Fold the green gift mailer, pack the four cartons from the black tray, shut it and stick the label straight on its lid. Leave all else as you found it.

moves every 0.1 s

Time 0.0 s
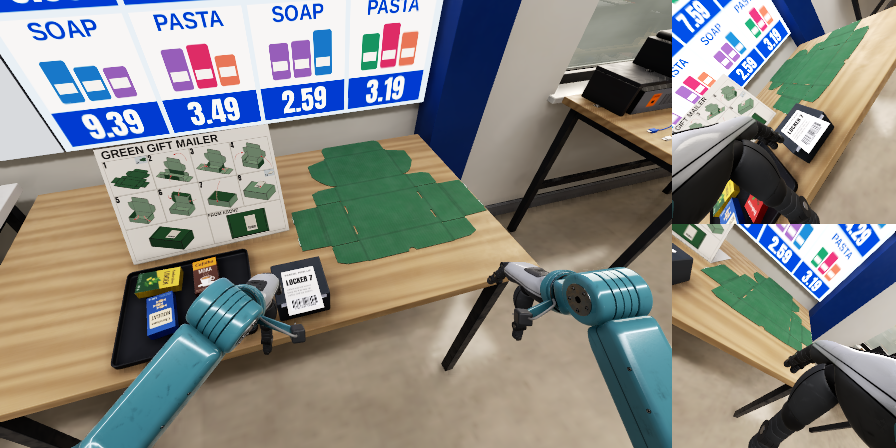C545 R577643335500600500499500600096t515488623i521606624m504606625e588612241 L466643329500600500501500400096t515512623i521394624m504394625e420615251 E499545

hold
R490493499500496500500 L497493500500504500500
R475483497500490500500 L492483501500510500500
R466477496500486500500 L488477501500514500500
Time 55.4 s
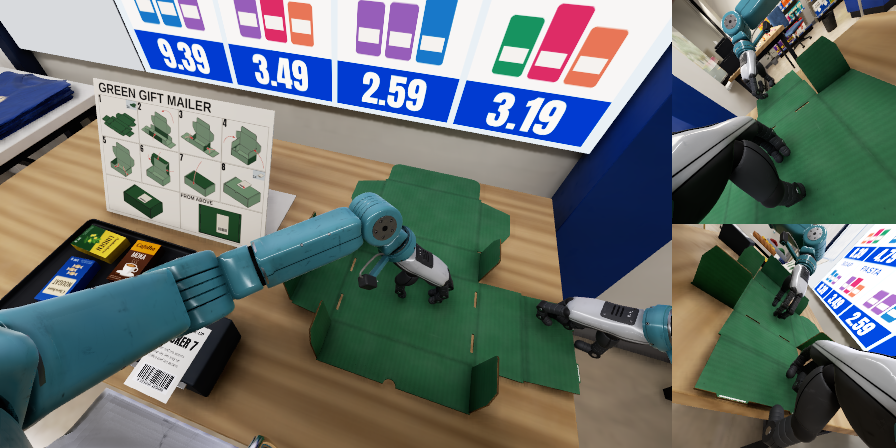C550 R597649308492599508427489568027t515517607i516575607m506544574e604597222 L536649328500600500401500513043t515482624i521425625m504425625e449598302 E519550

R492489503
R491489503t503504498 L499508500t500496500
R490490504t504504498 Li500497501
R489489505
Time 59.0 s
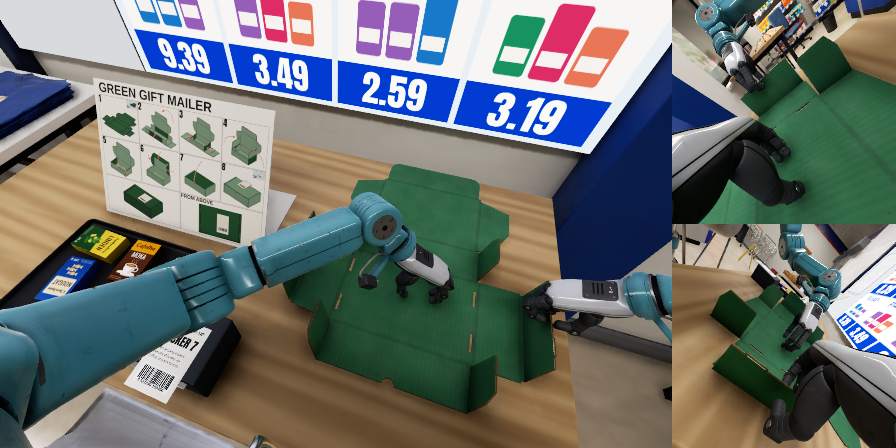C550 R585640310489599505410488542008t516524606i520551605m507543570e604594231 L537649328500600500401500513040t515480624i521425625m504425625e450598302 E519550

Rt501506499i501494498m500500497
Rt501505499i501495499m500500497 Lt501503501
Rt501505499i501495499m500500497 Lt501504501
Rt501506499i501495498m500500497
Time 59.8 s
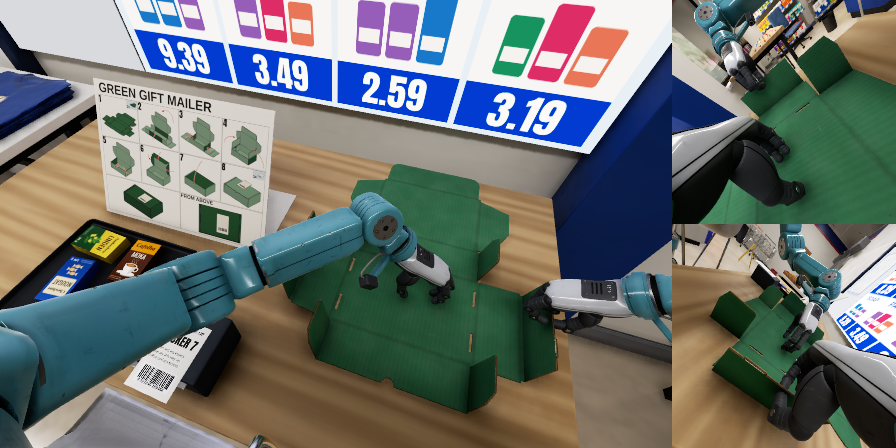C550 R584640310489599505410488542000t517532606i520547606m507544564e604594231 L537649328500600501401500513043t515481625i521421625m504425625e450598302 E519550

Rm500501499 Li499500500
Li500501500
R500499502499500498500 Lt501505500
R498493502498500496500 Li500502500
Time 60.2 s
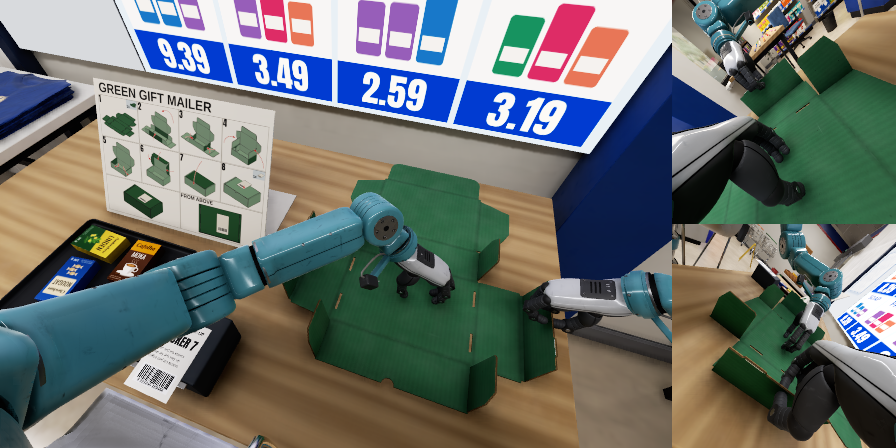C550 R584639310491599504410490542000t518532606i520547606m507545563e604594231 L537649327500600501401500513043t515481624i521421625m504425625e450598302 E519550

R495486503497500493500 Lt501502500i500500501
R491481504496500491500 Lt500495500i500503500m500501500
R489479505495500490500 Lt501490498i500506499m500503499
R487479506495500490500t500502498i501493495 Lt501487498i500509499m500504500
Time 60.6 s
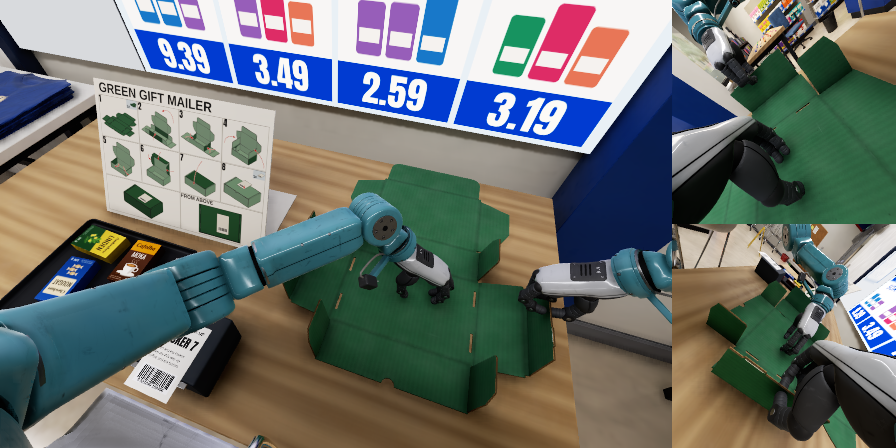C550 R580631311504600498410504542000t518533606i520547606m507545563e605592235 L537649327501600500401500513038t515478624i521423625m504426625e450598302 E519550

R488483506497500492500 Lt501489498i500507499
R491489505498500495500 Lt500497500m500501500
R499498502500500500500 Lt499511502i500500501m500497501
R509509498502500505500 Lm500496501
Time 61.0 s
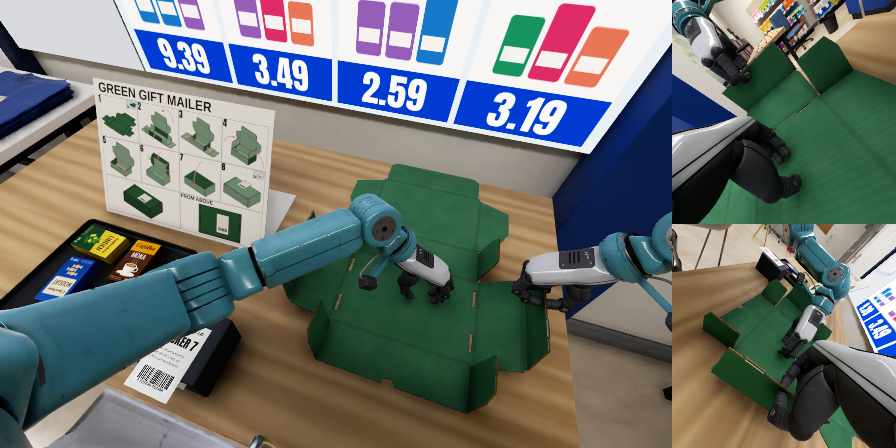C550 R578628312508600497410509542000t517532606i520547606m507545563e605590238 L537649327502600500401502513032t516473623i521425625m504427625e450598301 E519550

R515516496504500508500 L496507500500500502500t499513502
R513517496504500508500 Lt499512501
R508511498502500506500 Lt499511501
R504505499 Lt499511501
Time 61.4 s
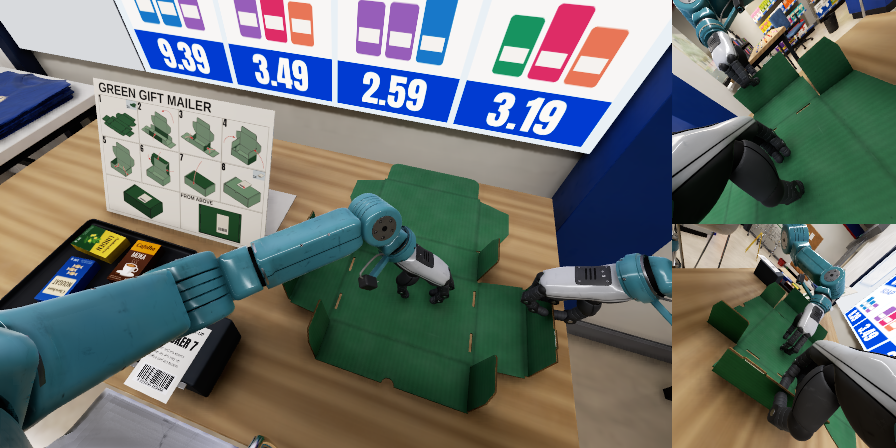C550 R582634311498600501409498542000t517532606i520547606m507545563e605592234 L537649327501600500401501513040t515480624i521425626m504425626e449598301 E519550

R501502500 Lt500510501i501500500m500499500
hold
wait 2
Rt500502499i501495496
Rt500501500i500498499 Lm500501500
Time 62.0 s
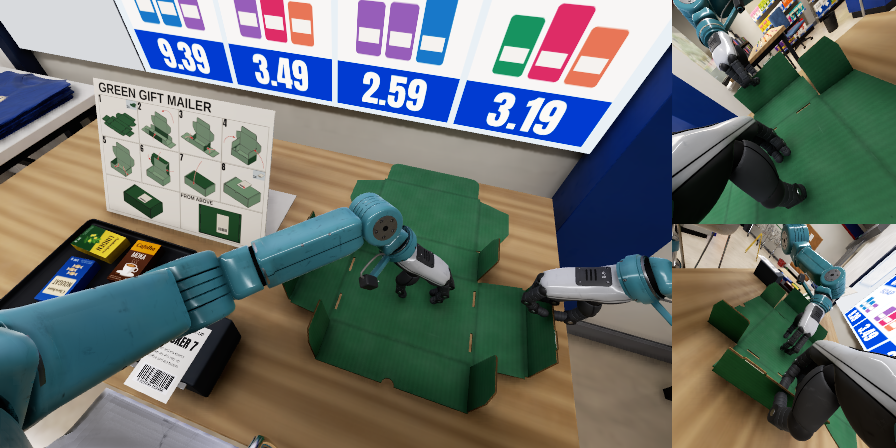C550 R582634311498600501409498542000t517532606i520547606m507545563e605592233 L537649328501600500401501513045t515484624i521425626m504424626e450598302 E519550

R500500501t500499500i500501500 Lt499504500i500500499
Rt500498500i500501500
Rt500497500i500502500 Lt499502501
Rt500497501i500502501
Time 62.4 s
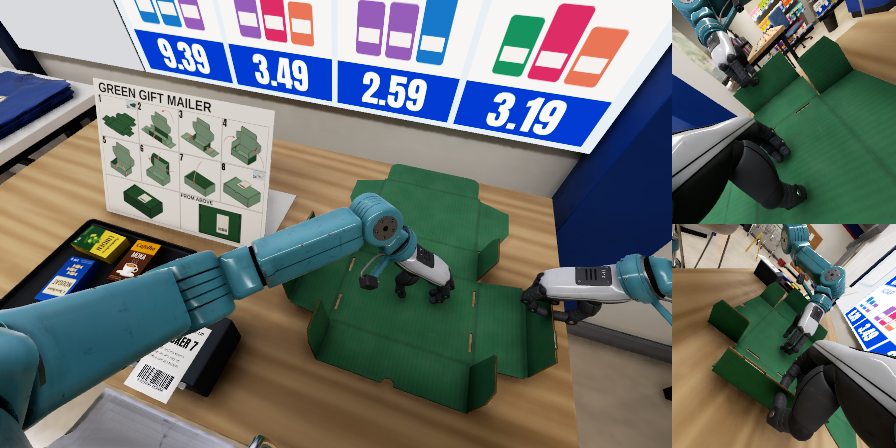C550 R582634311498600501409498542001t517530607i520548607m507545563e605592234 L537649328500600500401500513045t515485624i521425625m504425625e450598302 E519550

Rt499495500i499507501m500500502 Lt500501501i500500501
Rt499491500i498517501m500499506 Lt500501500
Rt498486501i497520500
Rt498488505i498519500m500500506 Lt500501500
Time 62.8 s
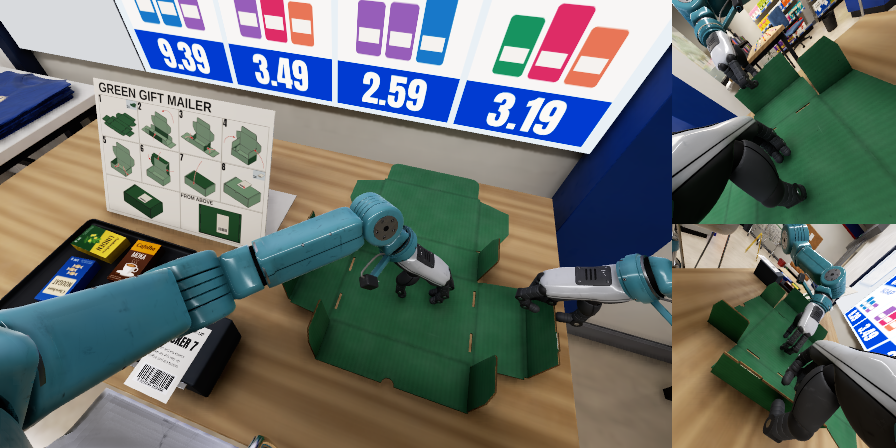C550 R582634311498600501409498542018t516520607i518564608m507544568e605592234 L537649327500600500401500513044t515484625i521425626m504425625e450598302 E519550

Rt499493502i498511500m500500506 Lt500499500
Rt500499499
R500500500t500502497
R500497500t501504497 Lt500498500m499500500
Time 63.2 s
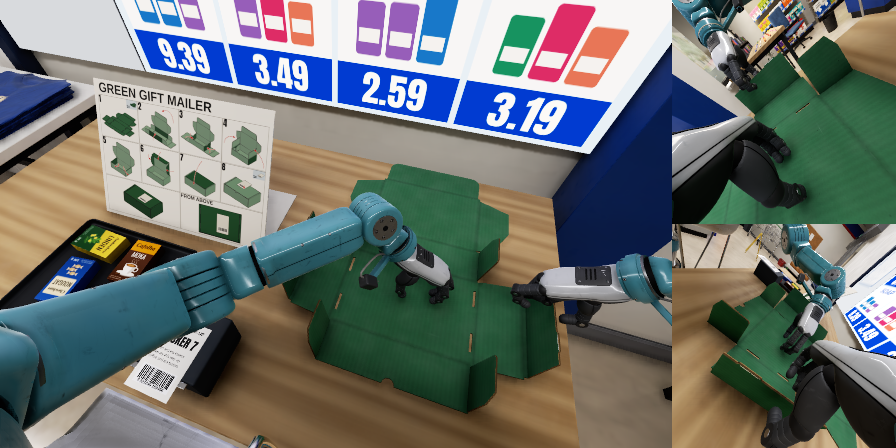C550 R582634311498600501409498542029t515515608i516575608m507544574e605592233 L537649327500600500401500513044t515484625i521425626m504425625e450598302 E519550

R501492500t501504498
R501480501 Li499501500
R500470501 Lt500497500m500500499
R500470501
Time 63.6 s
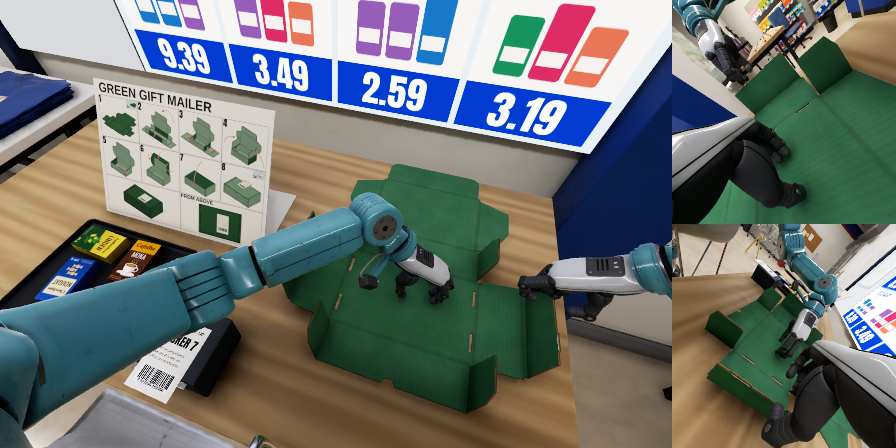C550 R582626311498600501409498542026t516518606i516575608m507544574e607590234 L537649327500600500401500513044t515484625i521424626m503425625e450598302 E519550

R500476501
R500487501 Lt501496500m501500501
hold
R501500500 Li500502499
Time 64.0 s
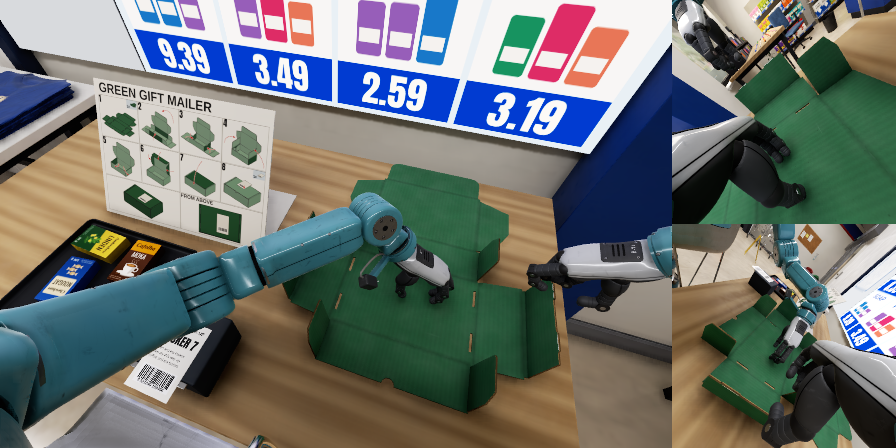C550 R582619311498600501409498542026t516518606i516575608m507544574e608588235 L537649327500600500401500513044t514483625i521424626m504425625e450598302 E519550

Lt501495499
hold
R500501501 Li500499501m499500500
Rt500500501i500501502m499500501 Lt501494500
Rt501496508i500507510m499501512
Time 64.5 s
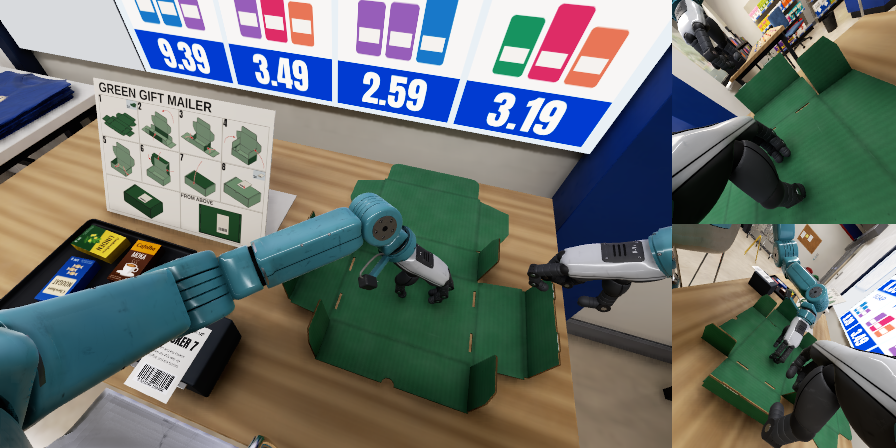C550 R582619311498600501409498542026t516518607i516575608m506544574e609588235 L537649328500600500401500513042t515482624i521426625m504425625e450598302 E519550

Rt501486515i501519516m498511533
Rt498476515i502523514m498541547 Li501498500
Rt499475508i504518506m499554537
Rt501484502i504507501m500544517
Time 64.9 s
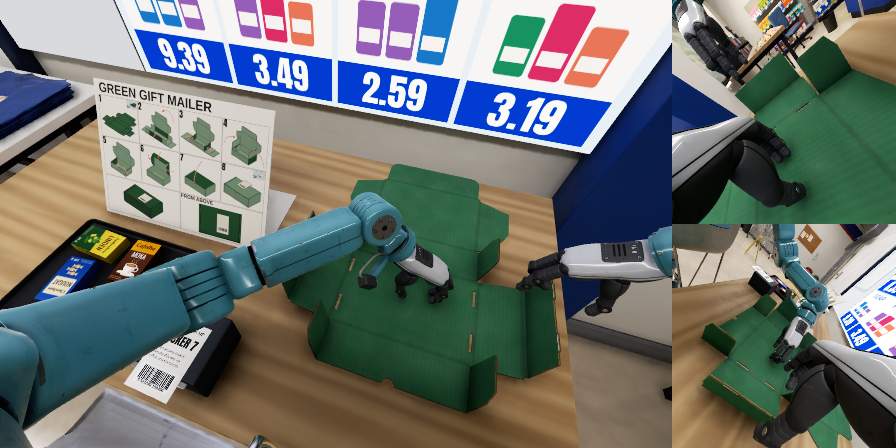C550 R582619311498600501409498542079t515495624i518601625m504578623e609588235 L536649328500600500401500513042t515482624i521425625m504425625e450598302 E519550

Rt500494500i503504499m500524502
Rt499497499m500513499 Lm501500500
Li500498500
hold
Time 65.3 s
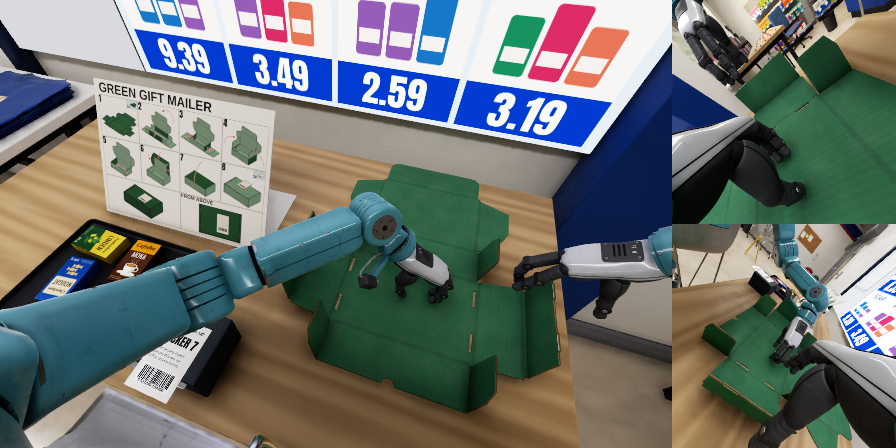C550 R582619311498600501409498542096t515488623i521605624m504605625e609588235 L536649328500600500401500513042t515482624i521425625m504425625e450598302 E519550

hold
R494497521501498499500t500510501i500495501m500493500 L500500493
R489494540501496499500t500515502i500489501m500488500 L502494485499502500500
R486496548501496498500t500516501i500487500m500487500 L504493474500504499500t500499500
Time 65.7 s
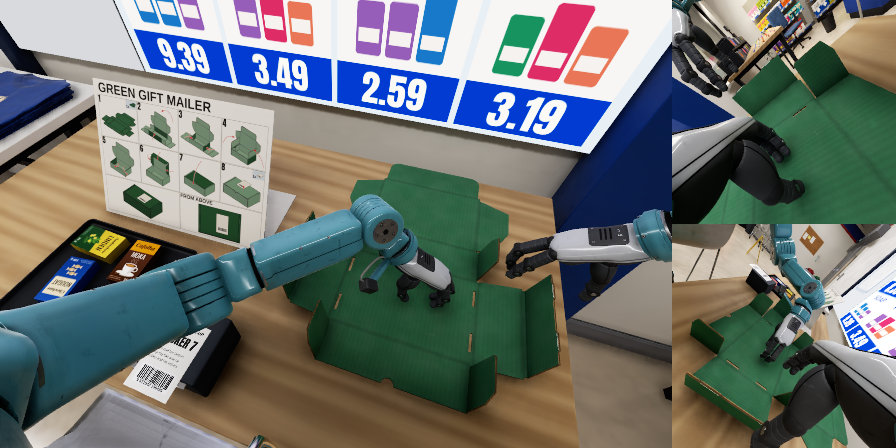C550 R580618319499600501408498540088t515496624i521599626m504599625e605586244 L537648324499600500401499514039t516478624i521424625m505425625e449599301 E519550

R486503546502496498500t500513500i500489500m500488500 L506497464500506499500t500503500i500501500
R487512542502496498500t500512500i500489500m500488500 L507502461500506500500
R490519536502496498500t500513500i500488500m500488500 L507504466500505500500
R493516523t500507500i500489500m500488500 L504509479
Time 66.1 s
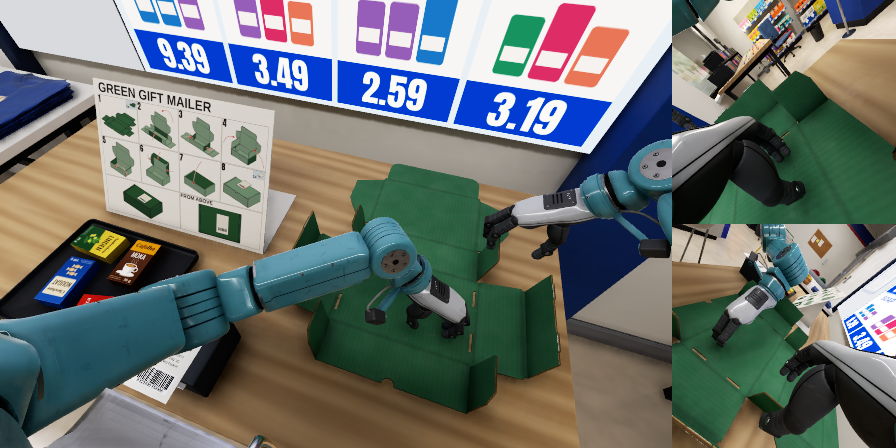C550 R575622337501600503406500534056t515512624i521583625m504584625e594581261 L539648309500600500402500522041t516480624i521425625m505425625e448602297 E519550

R497508510i500494500m500494500 L501511492
R500503503t500502500i500495500m500495500 L500509497499501500500t500501500m499500500
R501501502t500503500i500496500m500496500
Rt500503500m500497500 Lt501499500
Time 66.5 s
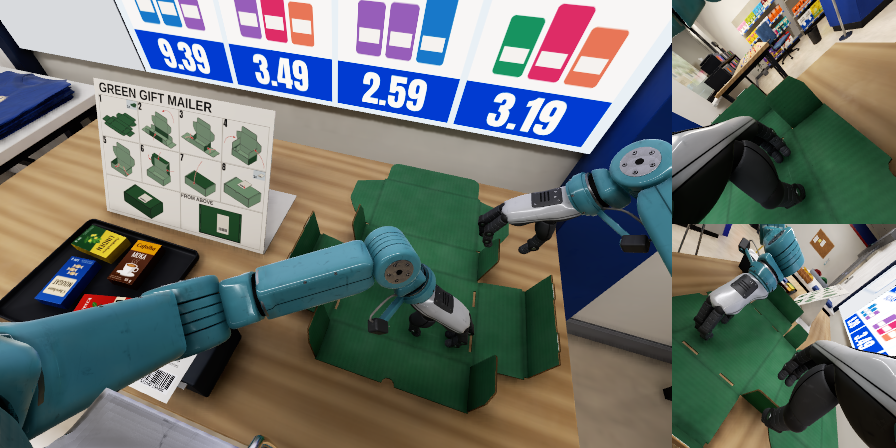C550 R574624340502600504406500533043t515517624i521575625m504575625e592580264 L540649307500600500403500523043t514483624i521426625m504425625e449603296 E519550

Rt500503500i500497500m500499500
R500502500i500497500m500498500 Lt501498501
R500508500t500506500i500495500m500495500 Lt502497501i500499501
R499514501t500510500i500495500
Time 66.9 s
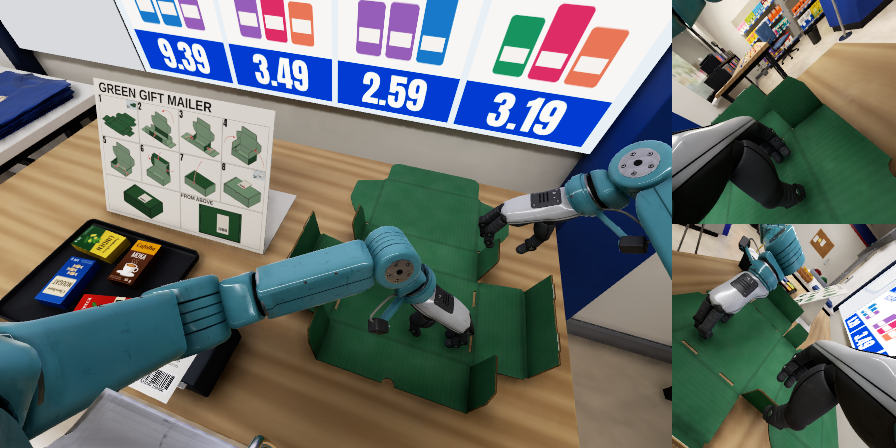C550 R574625340502600504406500533036t515520624i521571625m504572625e592580264 L540649307500600500403500523043t514483624i521425625m504425625e449603296 E519550

R498518502t500505500i500495500m500495500 Lt502497500
R498518502t500504500i500495500m500495500
R498518501t500500499i500499500m499500500 Lt503496500i500498500
R499517501t500505499i500497499m500499500
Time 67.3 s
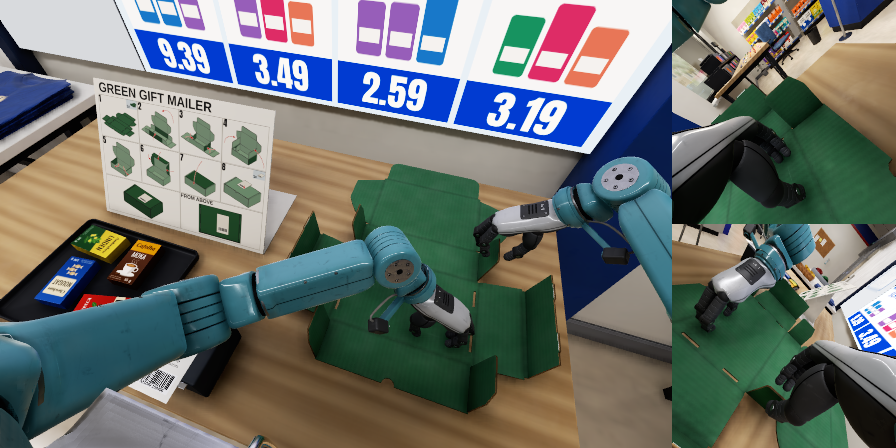C550 R573633341502600504406500533024t515527624i521566626m504567625e590582264 L540649307500600500403500524043t514483625i521426626m504425625e449603296 E519550

R499511501t500501500i500499500m500498500
Rt500502500i500497500m500499500 Lt503495500
Rt500506499i500495499m500497499
Rt500500501i501500500m500499500 Lt504495500
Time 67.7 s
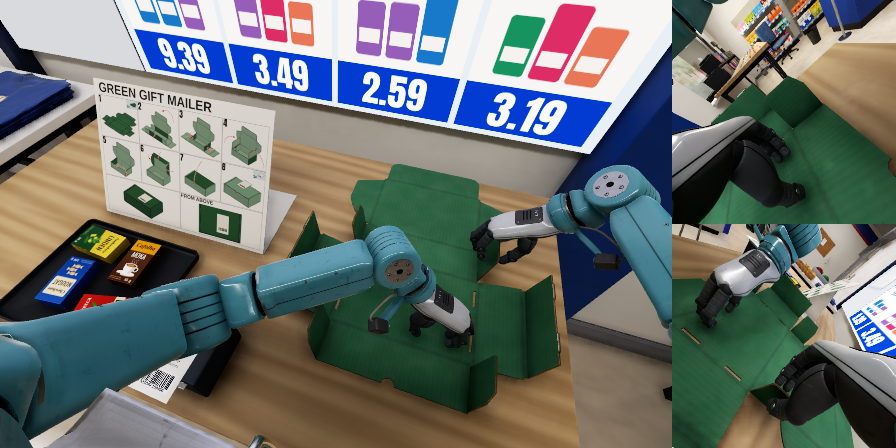C550 R573635341502600504406500533019t515530624i521563625m504566625e589582265 L540649307500600500403500524042t514483625i521425625m504425625e449603296 E519550

Li500498500
Rt500497501i500503501
Rt500505500i500496500m500496500
Rm500495500 Lt504495499
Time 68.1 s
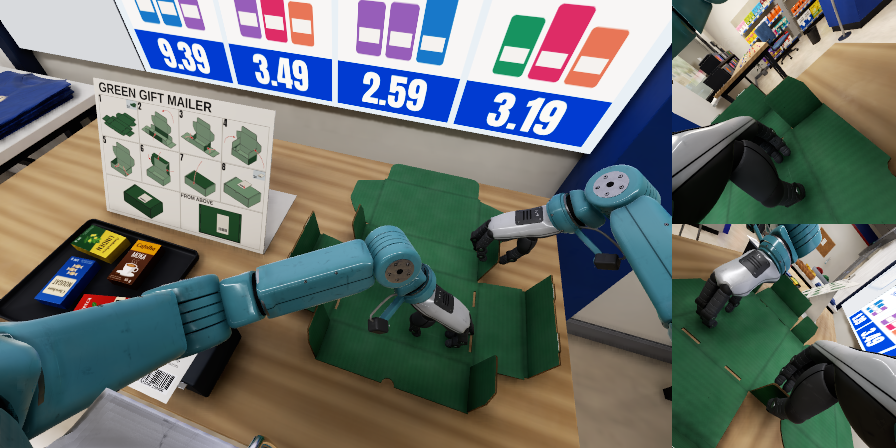C550 R573635341502600504406500533018t515530625i521563626m504564625e589582265 L540649307500600500403500524042t514482625i521425625m504425625e449603296 E519550

Rt500506500i500495500m500495500
Rt500505500i500495500m500495500
Rt500505500i500495500m500495500 Lt504494500
Rt500505500i500495500m500495500 Lt505494500i500499501m501500500
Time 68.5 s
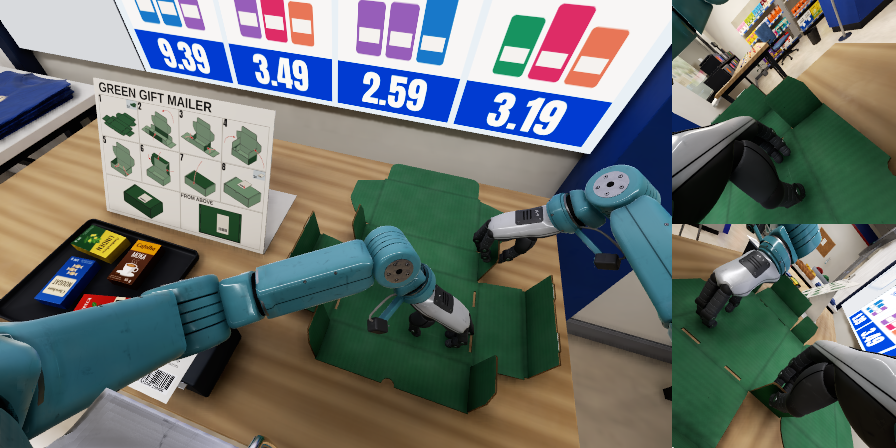C550 R573635341502600504406500533005t515537625i521557625m504557625e589582265 L540649307500600500403500524043t514482624i521425625m504425625e449603296 E519550

Rt500505500i500495500m500495500
Rt500502500m500495500 Lt505494500
Rt500507497i499496498m500499499
Rt502519492i499490495m500496497
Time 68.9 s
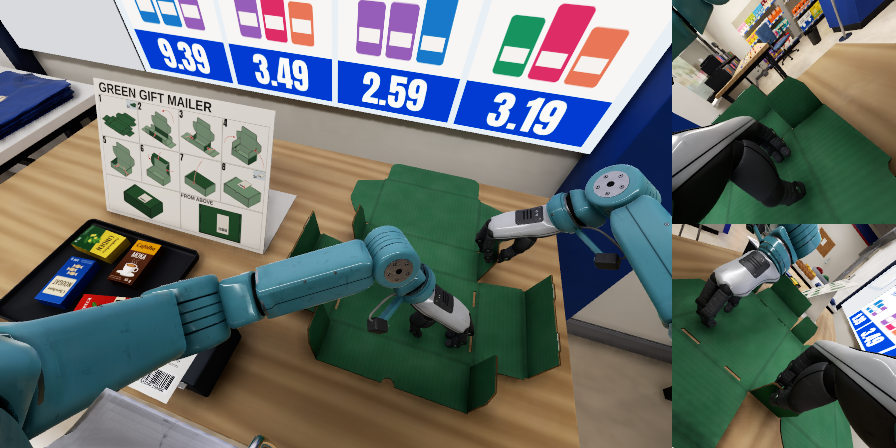C550 R573635341502600504406500533000t515538625i521553626m504554626e589582265 L540649307501600500403501524041t516481624i521425626m505425625e449603296 E519550

Rt503528487i499485492m501493495 Lt503495500m499500500
Rt503529486i499482491m501491495
Rt503528487 Li500498500
hold
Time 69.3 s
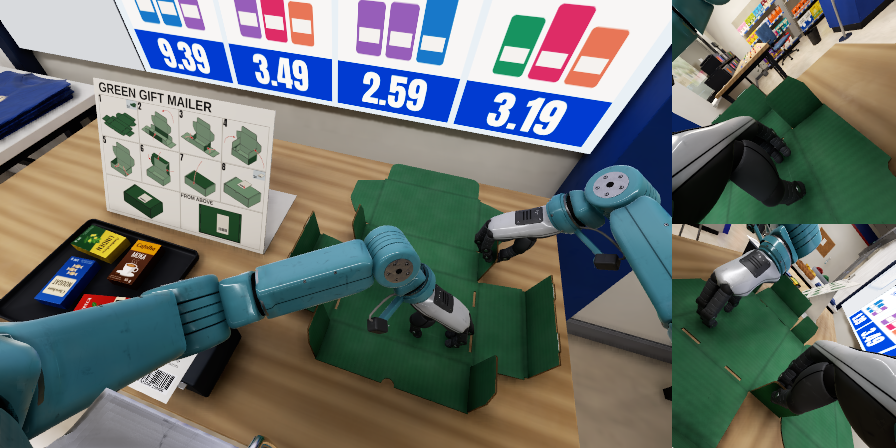C550 R573636341502600504406500533000t515541624i518553625m505554625e589583265 L540649307501600500403501524041t516481624i521425626m504425625e449603296 E519550

Lt502496500
Ri503482492
hold
R500499499504500499500 Lt502497500
R498498495511500496500
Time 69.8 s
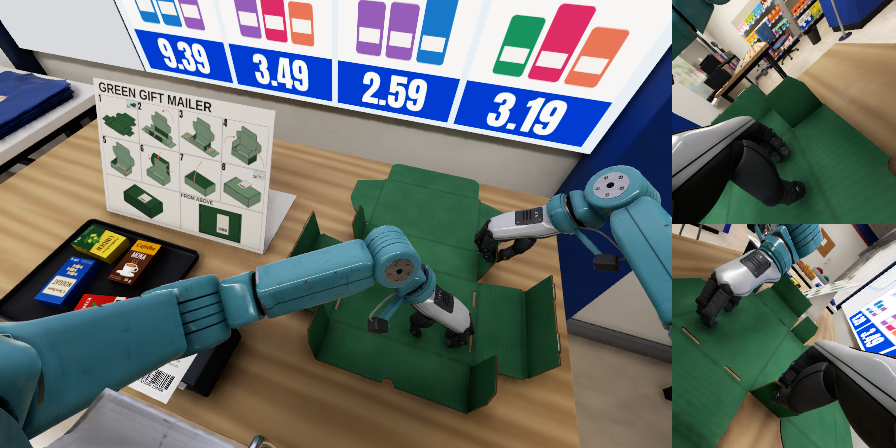C550 R573635341502600506406500533000t515541624i519553625m505554625e590584263 L540649307500600500403500524041t516480624i521425625m504425625e449603296 E519550

R496497489515500494500
R495497486517500494500
R494499486518499494500 Lt501497500
R494501486518499494500e513516461 Lt501498500
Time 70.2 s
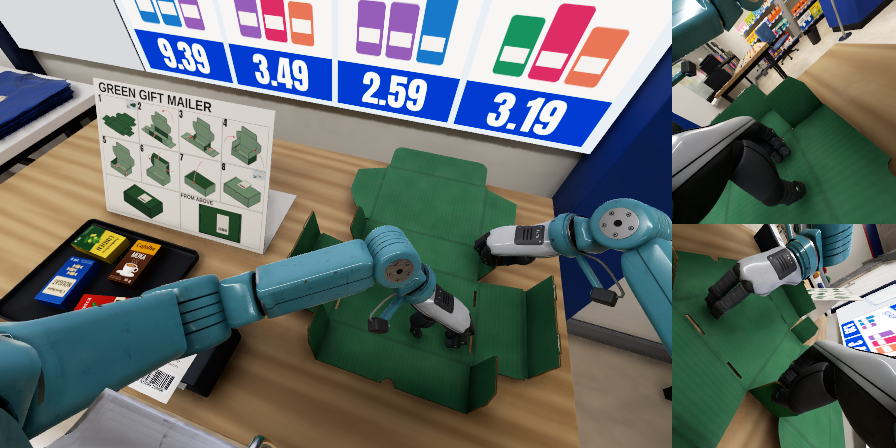C550 R571634337511594531406501533000t515541624i519553625m505554625e596593247 L540649307500600500403500524041t516481625i521425625m504425625e449603296 E519550

R493502485514500496500
R492503484508500498500 Li499498500
R492505484 Lm501500501
R492508484497499501500
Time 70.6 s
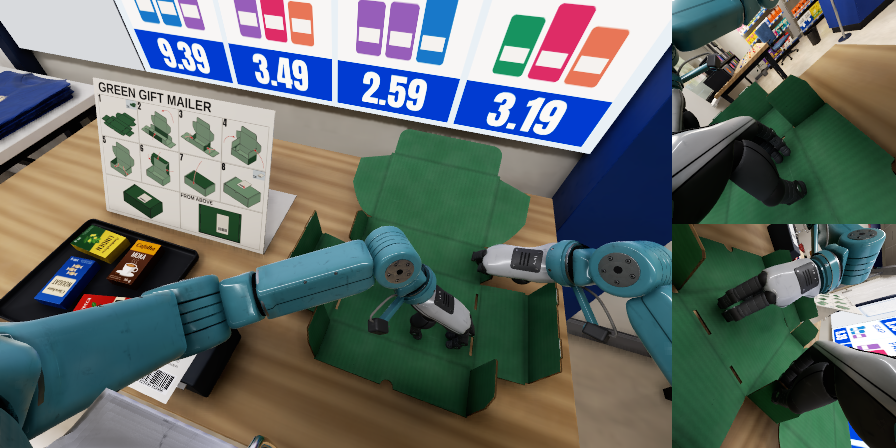C550 R568634331516588544406500534000t514542624i519554625m505554625e599597236 L540649307500600500403500524041t518481625i521424625m504425625e449603296 E519550

R492510484493499502500 Lt498498500
R491512483489500504500 L498509502t497498499m500499500
R492516484487500505500 Lt496498499i501500500
R493519486486499505500 Lt495498499i500501500
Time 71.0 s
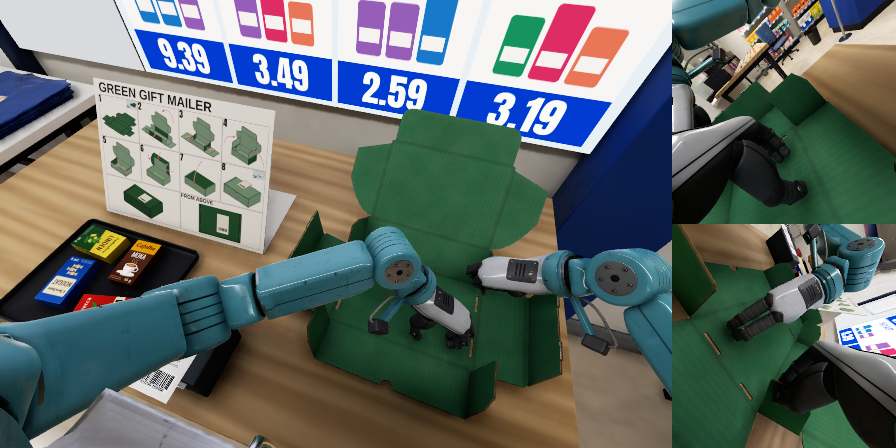C550 R565637325511593534406499533000t513542624i518554625m505554624e599598235 L540649307501600500403501524042t518481624i521424625m505425625e449603296 E519550

R496521489486499504500
R497523491486500504500 Lt495499500i500501500
R499520494489500503500t505526488i501480491
Lt496499501m499499501
